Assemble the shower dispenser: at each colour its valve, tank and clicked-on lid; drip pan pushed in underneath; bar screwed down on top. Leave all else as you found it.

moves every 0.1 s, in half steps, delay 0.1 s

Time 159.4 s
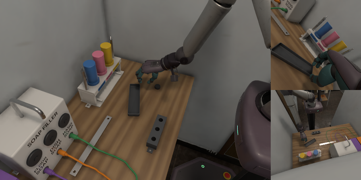C547 R510661414475596514404474508026t515526625i524567626m507568625r490541566l479539559e577535402

R485486449482486514500e498506501
R489490458487490511500e498504501
R494492472490492508500e498504501
R498494483
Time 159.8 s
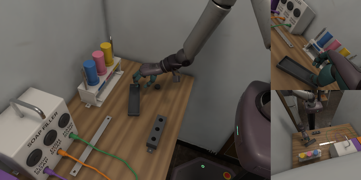C547 R507658406467594503406467504026t515526625i524567626m507568625r490541566l479539559e577535402

hold
hold
hold
R502508499
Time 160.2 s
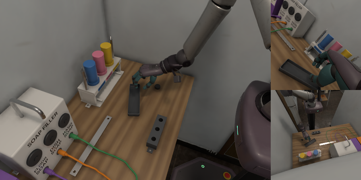C547 R507658405466594501406466503026t515526625i524567626m507568625r490541566l479539559e577535403

R502518499
R502528499
R500528498
R500522498
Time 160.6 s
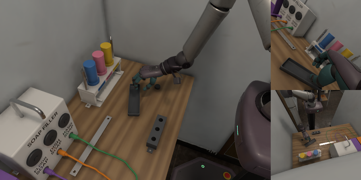C547 R507662404466594501406466503026t515526625i524567626m507568625r490541566l479539559e576539404

hold
hold
hold
hold
R500520498t500506500i500494500m500495500
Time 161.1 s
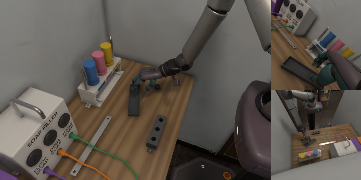C547 R507663405466594501406466503026t515526625i524567626m507568625r490541566l479539559e575540404

R498542500500500498500
R498560500t500506500i500494500m500494500
R500564500t500505500i500494500m500494500
R502558500t500505500i500494500m500494500
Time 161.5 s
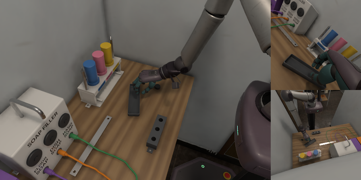C547 R506670405466594501406466503014t515533625i524561626m507562626r490541566l479539559e573547407

R502548500t500505500i500494500m500494500
R502538499t500505500i500493500m500494500
R502528499t500505500m500494500
R500518498t500505500
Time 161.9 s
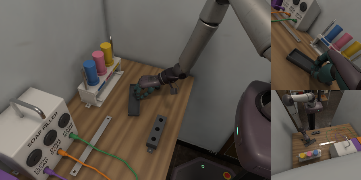C547 R506677405466594501406466503000t515539625i524554627m507554626r490541566l479539559e572554408

R502512499t500506498i498494498m499497498
Rt501509496i498493497m499495496r500500498l500501498
Rt501510495i498492496m499494496r500500497l501500497
Rt502511496r500500497l501500497
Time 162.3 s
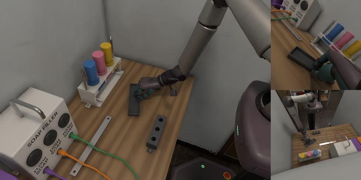C547 R506679405466594501406466503000t515540624i524553626m506554625r490541565l478540558e572555408

Rt502512496r500500497l500500498
hold
Rt502514495i497491497m500493497r500500497l500501498
hold
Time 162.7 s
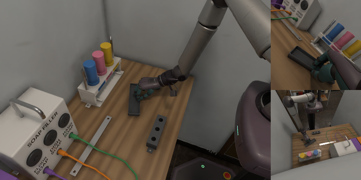C547 R506679405466594501406466503000t515540624i524553626m507553625r490541560l478540555e572555408

Rt502516494i497490496m499492496r500501498l501501498
R500498498500502500500
R498486500500504500500t502518493i497489496m499491496r499501498l500501498
R493472504500508502500t503519492i497488495m500491495
R474466516501516502500
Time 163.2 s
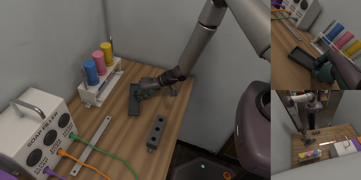C547 R506679405467594501406467504000t515540624i523553626m506553625r490541559l479541553e572554408

R451470532501526504500t503520492m499490495r500501498l500500499
R427484547501536504500
R413494555501540504500
R418500552501538504500
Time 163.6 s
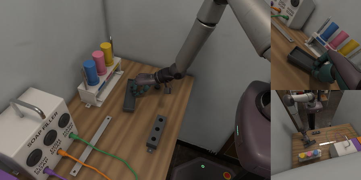C547 R498674411465594506408465517000t515540624i523552626m506553625r490542556l478541551e567552406

R435500542501532502500
R459500527501522502500
hold
hold
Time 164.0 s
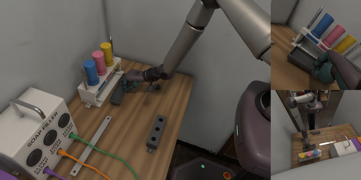C547 R488675418466593512412463532000t515540624i523552626m506553625r490542556l478541551e561554404

hold
hold
hold
R491502504500506500500
R479506509500510500500
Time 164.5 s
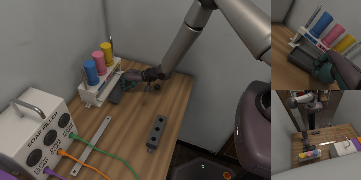C547 R488675418466593513413463533000t515540624i523552626m506553625r490542556l478541551e560555403

R466510514500510500500
R459510515
R457510515
R457506515
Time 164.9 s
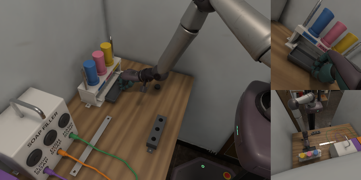C547 R482677421466593514414463537000t515540624i523552626m506553625r490542556l478541551e557557402

R464502512
R473500510
R484498507
hold
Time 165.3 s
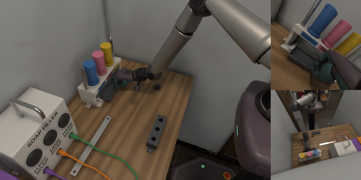C547 R477677423466593515415463537000t515540624i523552626m506553625r490542556l478541551e555559401

hold
Ri498490496
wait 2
Rt502510496i499495498m500495497
Rt499500500i499500500m500499500
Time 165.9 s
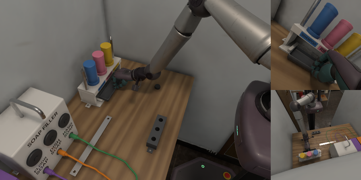C547 R476677423466593515415463537000t515540624i524552626m506553625r490542556l478541551e554559401

R500496498t500498500i500502500m500502500
R500494498t500496500i500504500m500504500
Rt500494499i501510500m500508499r500499502l500499501
R502492499t500493500i500507500r500497503l500499504
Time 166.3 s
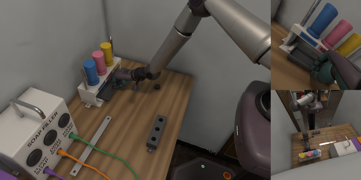C547 R476677423466593515415463537003t514537624i524555626m507555625r490542556l478541551e554559401

R504488499t500497500m500503500r500499506l500499503
R507480497r500499504l501499505
R509474496i500499499l501499504e514478503
R514468495r500500502l501499504
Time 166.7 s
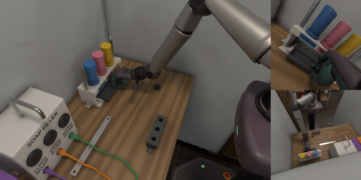C547 R476675423466593515415463537015t515532624i524562626m507561625r490540562l478540556e555557401

R518466494r500500502l500500502
R524468495499500498500r500500502
R537478492497500493500r500500502l500500501
R550488489496498491500r500500502
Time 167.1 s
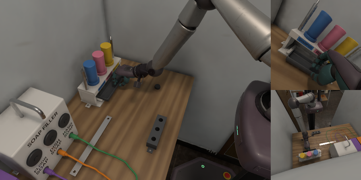C547 R479670422467593515414464537014t515532624i524561625m507561625r490540564l478539559e558551401

R569500486495498488500
R580506484495498486500
R575510485495498488500
R560508488496498491500
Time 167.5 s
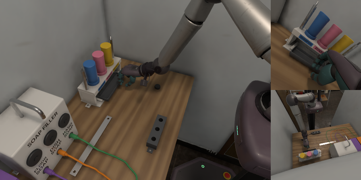C547 R490670420473595512412470537014t515532624i524561625m507561625r490540566l478539560e562547402

R539508491497498493500
hold
hold
R504498499
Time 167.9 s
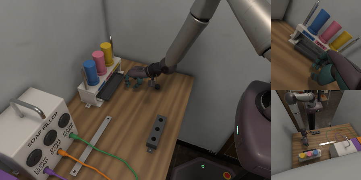C547 R496671419476597510411474537014t515532624i524561625m507561625r490540566l478539560e564546402

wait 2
Rt501500500i500501501
Rt514504500i502514502m500506502r500500501
Rt538522492i503542498m500528506r500500517l500500504
Rt547540477i503560487m500559499r496527548l497508530
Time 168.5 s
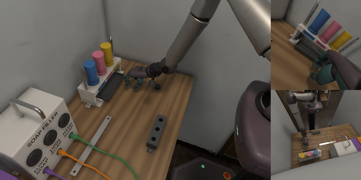C547 R496671419476597510411474537022t533538624i526579627m507571629r490539571l478539561e564546402

Rt534552462i501561473m498572483r493579545l487543544
Rt503552457m498554478r493597513l478575523
Rt494532472i499518484m498532478r497573483l483568497
Rt491515488i499505496m499509492r500523488l493532488
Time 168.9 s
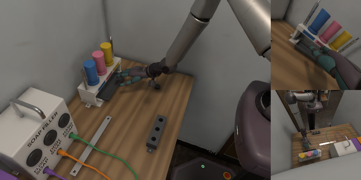C547 R496671419476597510411474537029t563599577i527639601m505647609r483634607l459608598e564546402

Rt494502500i500497503m499492506r500503498l499509493
Rt494494509i502486513m500445521r501477513l500495503
Rt490486515i503481515m501403496r505425509l508458512
Rt482480516i502479514m501410453r507404470l518426490
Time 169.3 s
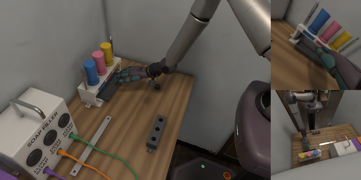C547 R496671419476597510411474537000t553595585i528628611m506588626r485604620l460601600e564546402

Rt480484510m499452442r505433444l518435459
Rt485490505i500491505r502477452l515472454
Rt494496502i500494503l504497474
Rt499498500m500500494r500500494l500500492
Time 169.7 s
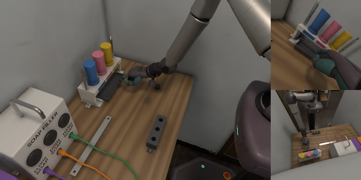C547 R496671419476597510411474537000t533579595i529612620m505540568r490537564l478538558e564546402

R500502498r500501495l500500496
R502516499i500499500l500500498
R504532499
R505546497
